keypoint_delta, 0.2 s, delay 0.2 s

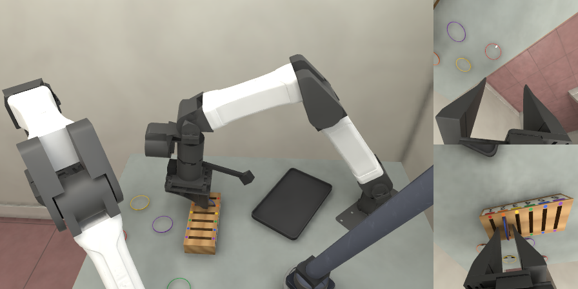R -52 648 576, -12 99 1, -10 0 -100, 26. L -321 562 500, -2 100 3, -81 0 -59, 75. Camera 695, -3 63 77, 100 4 0

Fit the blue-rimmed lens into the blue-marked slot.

R500500500498500477502500523 L500500500
